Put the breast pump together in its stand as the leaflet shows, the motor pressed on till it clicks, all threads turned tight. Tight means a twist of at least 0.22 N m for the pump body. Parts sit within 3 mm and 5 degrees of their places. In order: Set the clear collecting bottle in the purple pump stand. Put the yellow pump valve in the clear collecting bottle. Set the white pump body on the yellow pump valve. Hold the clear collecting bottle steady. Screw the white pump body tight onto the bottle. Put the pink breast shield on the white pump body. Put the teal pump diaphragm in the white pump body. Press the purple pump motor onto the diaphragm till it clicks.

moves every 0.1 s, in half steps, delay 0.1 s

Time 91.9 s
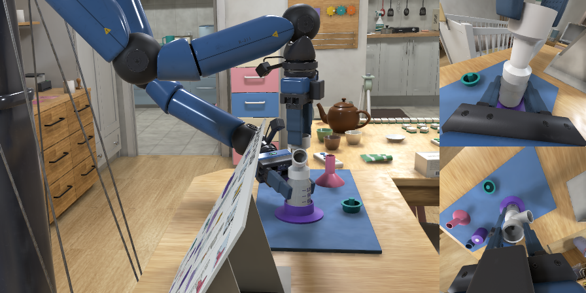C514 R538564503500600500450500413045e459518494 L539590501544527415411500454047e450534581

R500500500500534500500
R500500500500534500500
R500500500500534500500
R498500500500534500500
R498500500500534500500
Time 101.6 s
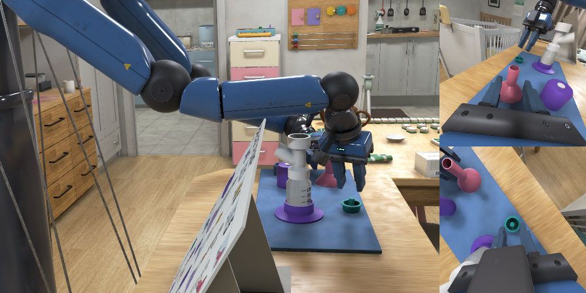C514 R565589504522591534584500446030e473531486 L563594556521522405402500478044e480544601

L504504480
L502502490
hold
L500500500500500500493
hold
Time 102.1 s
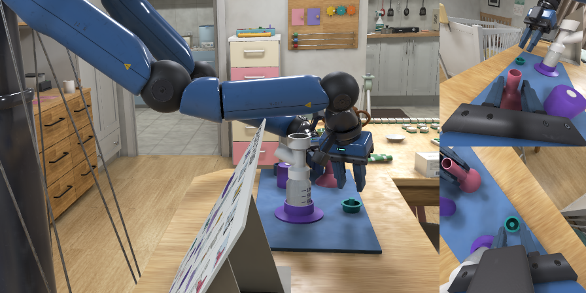C514 R565589504522591534584500446030e473531486 L564595550521522405402500478037e483542599

L498500500500500500493
hold
L498504500500500500493
hold
L498504500502500502500
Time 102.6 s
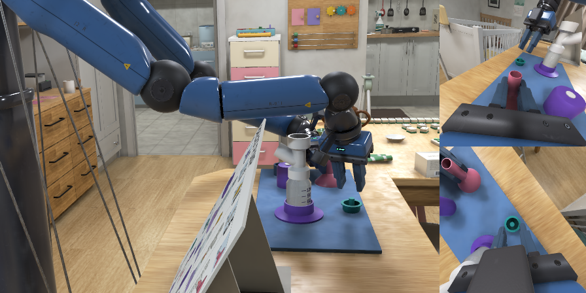C514 R565589504522591534584500446030e473531486 L564594550521522405402500478023e483542599

hold
L498504500502500500493
L498504502502500500504
hold
L494492498500504488500
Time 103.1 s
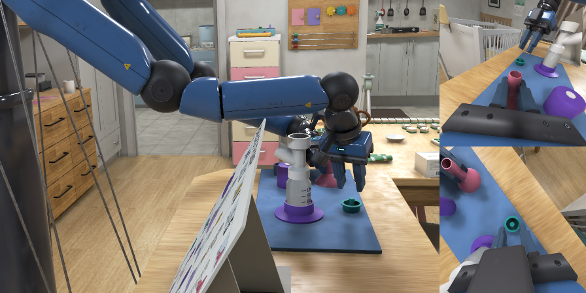C514 R565589504522591534584500446030e473531486 L564594550521522405402500478022e482543599

L488468490497510460500
L482442480495514430500
L472426472495516410500
L466420468495516398500
L462420465495514392500
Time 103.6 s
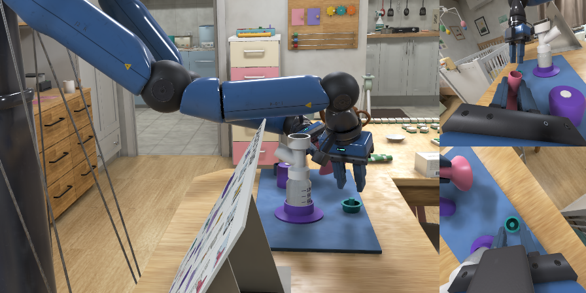C514 R565589504522591534584500446030e473531486 L560581546519508402416553488022e474548597

L459422461495512392500
L455424457497510392500
L453430455497508390500
L451436455495508390500
L449442455493508392500
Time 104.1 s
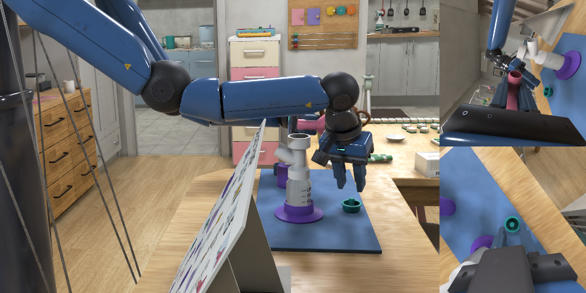C514 R565589504522591534584500446030e473531486 L548561534508490401501600490022e465554593

L447452455493508392500
L449460455489506392500
L451468455485506392500
L451478457483506392500
L451490459481504394500
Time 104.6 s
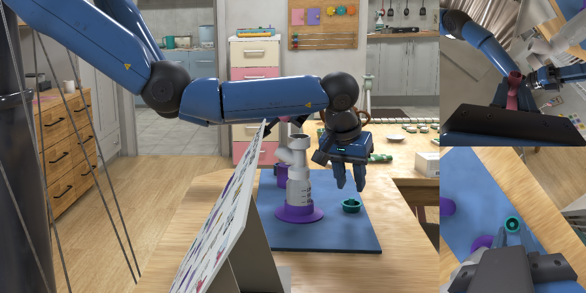C514 R565589504522591534584500446030e473531486 L534550522486482403584549479022e463555589

L451504461477504394500
L454516465473506394500
L458528469471508398500
L462540473471510402500
L468546478471510410500
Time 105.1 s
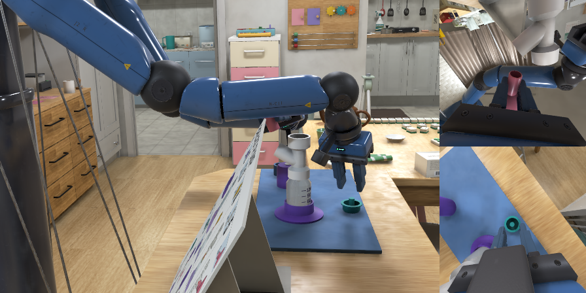C514 R565589504522591534584500446030e473531486 L521554512463483409584453474022e465553584

L476546484471510424500
L484540488477508442500
L492524494488504466500
L498510498494502484500
L500504500
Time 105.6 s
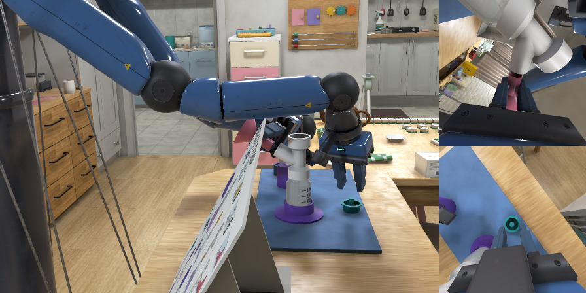C514 R565589504522591534584500446030e473531486 L517563508449489414547413483022e472549579

L500500500500500498500
hold
hold
hold
L506500500
R500502502 L510502498
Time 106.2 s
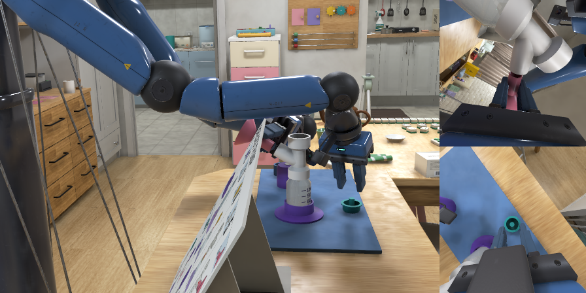C514 R565589504522591534584500446030e473531486 L517564508449490415544412484022e473548579

R502512508 L516504496500502500500
R504524514 L518508494
R506534516 L518508494
R508538516500500500493 L514508494
R506526512 L508504496
